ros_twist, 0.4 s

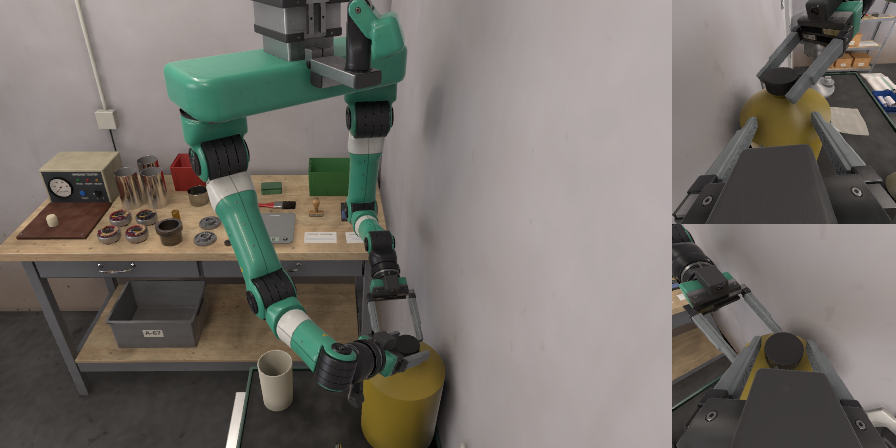R 404 -6 263, -15 87 -47, 99 17 0, 66. L 355 15 230, 81 -43 -40, -46 -89 1, 80. Base. Camera 870 -532 1002, -68 49 -54, 58 81 1

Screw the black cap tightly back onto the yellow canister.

right_twist: {linear: {x: -0.002, y: -0.001, z: 0.001}, angular: {x: 0.00, y: -0.02, z: 0.37}}
right_gripper: {position: 0.066}
left_twist: {linear: {x: 0.000, y: 0.000, z: 0.000}, angular: {x: 0.00, y: 0.00, z: 0.00}}
left_gripper: {position: 0.080}
cmd_vel: {linear: {x: 0.000, y: 0.000}, angular: {z: 0.000}}
